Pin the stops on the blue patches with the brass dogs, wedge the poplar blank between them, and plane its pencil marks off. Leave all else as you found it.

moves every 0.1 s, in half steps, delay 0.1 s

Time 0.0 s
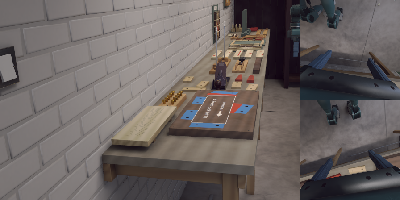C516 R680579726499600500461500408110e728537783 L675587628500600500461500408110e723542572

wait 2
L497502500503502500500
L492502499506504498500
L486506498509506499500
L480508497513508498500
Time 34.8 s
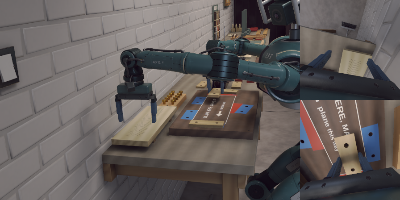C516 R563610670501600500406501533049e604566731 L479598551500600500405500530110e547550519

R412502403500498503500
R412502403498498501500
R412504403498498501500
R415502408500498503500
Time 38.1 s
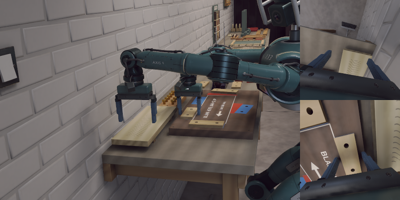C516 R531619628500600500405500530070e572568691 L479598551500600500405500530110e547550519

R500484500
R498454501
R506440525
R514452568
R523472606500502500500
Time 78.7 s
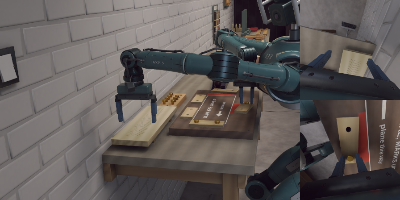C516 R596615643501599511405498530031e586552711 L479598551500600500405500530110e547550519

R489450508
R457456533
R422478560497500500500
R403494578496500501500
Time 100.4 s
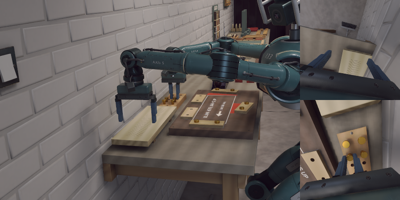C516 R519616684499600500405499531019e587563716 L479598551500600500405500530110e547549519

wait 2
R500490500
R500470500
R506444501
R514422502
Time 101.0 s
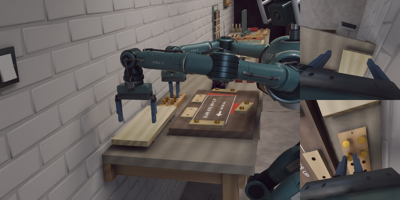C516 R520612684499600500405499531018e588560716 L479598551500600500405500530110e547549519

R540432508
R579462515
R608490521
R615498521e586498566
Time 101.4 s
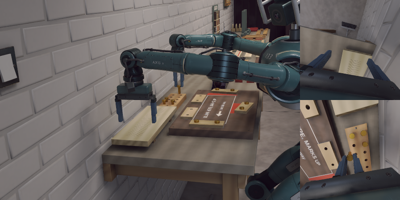C516 R531601686499600500405499531018e598557726 L479598551500600500405500530110e547549519

R602506519e576500552
R572516512
R542520507
R517512503
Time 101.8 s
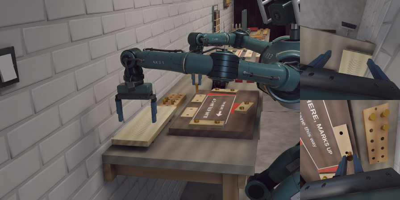C516 R550603690499600500405499531018e611558734 L479598551500600500405500530110e547549519

hold
R500500500
hold
hold
R503514500502500499500
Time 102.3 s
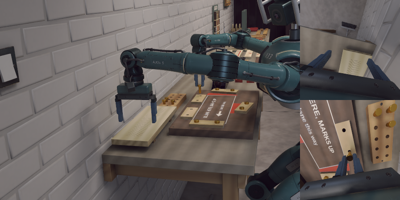C516 R551604690499600500405499531018e611558734 L479598551500600500405500530110e547549519

R503528500504500499500
R503536500
R502536499
R500536500
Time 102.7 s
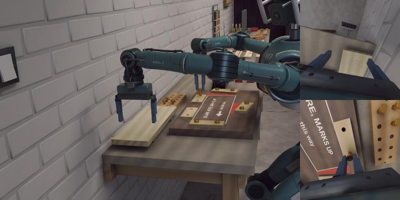C516 R551610690499600502405499531018e611560734 L479598551500600500405500530110e547549519

R500534500
R500520500
R500508500
hold
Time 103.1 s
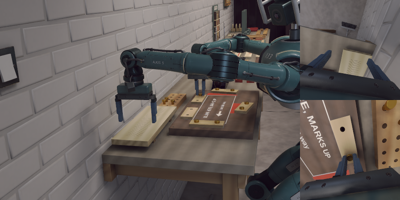C516 R551615690499600502405499531018e611562735 L479598551500600500405500530110e547549519

hold
R500500500500500500513
hold
hold
hold
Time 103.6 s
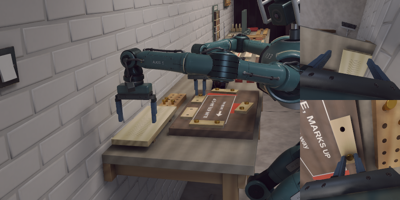C516 R551615690499600502405499531031e611562735 L479598551500600500405500530110e547549519

R500496500
R500474500
R490454500
R454458498
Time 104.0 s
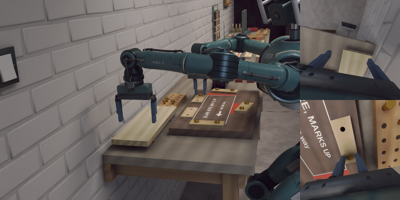C516 R551610690499600502405499531031e610561734 L479598551500600500405500530110e547549519

R416476496
R392492493e423488447
R385500490498500501500
R384502492
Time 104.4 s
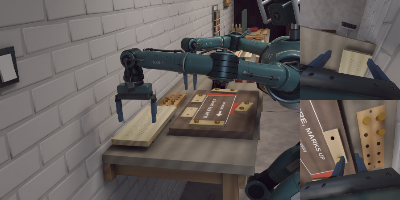C516 R531607689500600501405500531031e596558724 L479598551500600500405500530110e547549519

R388508494498500501500
R405524494
R431542495
R462544498
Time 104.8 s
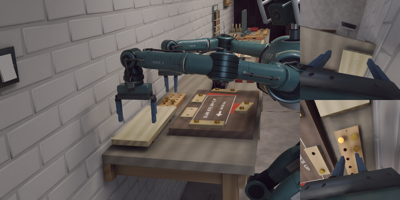C516 R513610687500600500405500531031e582561710 L479598551500600500405500530110e547549519

R486536500
R498520501
hold
hold
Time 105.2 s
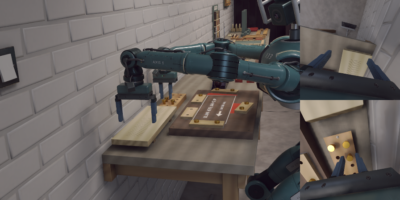C516 R509616687500600500405500531031e581564709 L479598551500600500405500530110e547549519

hold
R500500500500500500478
hold
hold
hold
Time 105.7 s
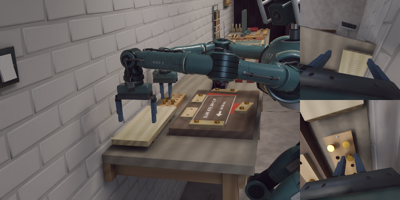C516 R510616687500600500405500531019e581564709 L479598551500600500405500530110e547549519

hold
hold
R500486500
R500464500
R509440496
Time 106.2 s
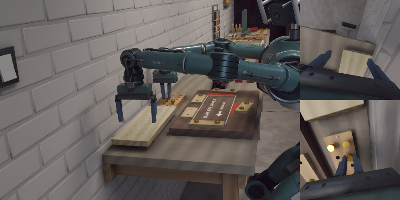C516 R509613687500600500405500531018e581562708 L479598551500600500405500530110e547549519

R527424486
R556434472
R590466458
R613492449
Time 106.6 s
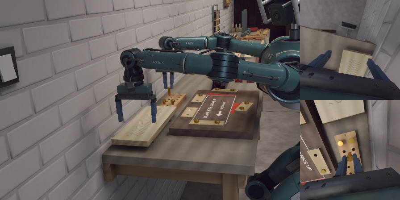C516 R518601683499600500405499531018e587556715 L479598551500600500405500530110e547549519

R621500446e551492552
R607506451e542492539
R581516462
R551518476498500497500
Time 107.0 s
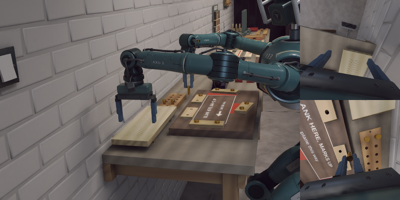C516 R540601673499600501405498531018e596555723 L479598551500600501405500530110e547549519

R522512489
hold
hold
hold
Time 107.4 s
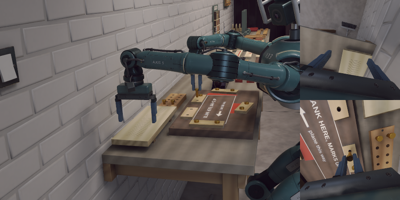C516 R545604671500600500405500531018e597556724 L479598551500600500405500530110e547549519

hold
R500510500503500500500
R502522499
R502528499503500500500
R503528500
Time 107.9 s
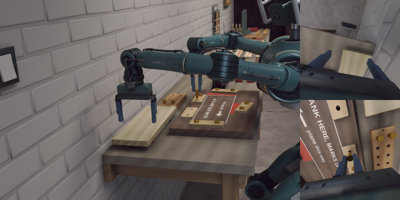C516 R545607671500600501405499531018e596557724 L479598551500600500405500530110e547549519

R501528502
R500530500
R500528500
R500526500
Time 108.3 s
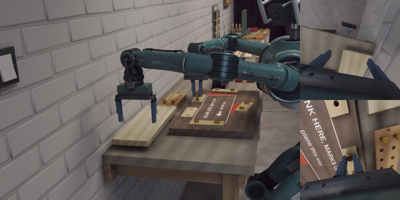C516 R545613671500600502405499531018e596560725 L479598551500600500405500530110e547549519

R500516500
hold
hold
R500500500500500500513
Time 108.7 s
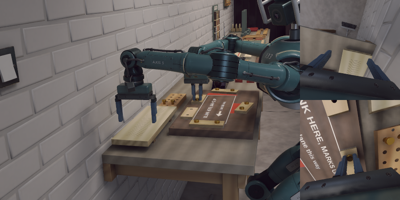C516 R545615671500600502405499531018e596561725 L479598551500600500405500530110e547549519

hold
hold
hold
R500496500
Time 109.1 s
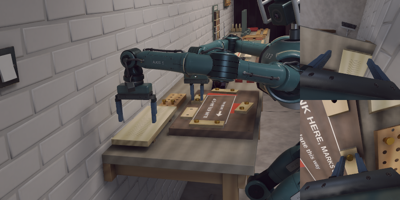C516 R545615671500600502405499531031e596561725 L479598551500600500405500530110e547549519

R500476500
R491456501
R456458504
R418472509
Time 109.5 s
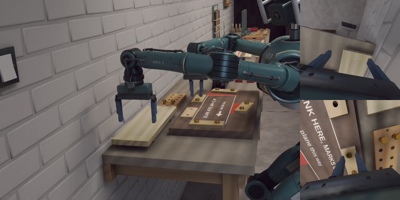C516 R542609671499600502405499531031e595558723 L480598551500600500405500530110e547549519

R395490511497500500500
R392502513
R409524510
R434540507
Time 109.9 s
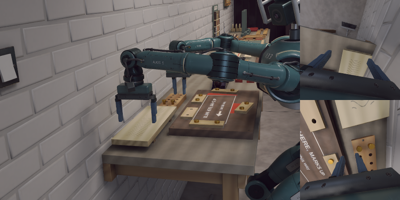C516 R521609673500600500405500531031e584560712 L479598551500600500405500530110e547549519

R463544504
R488536501
R500520500
hold
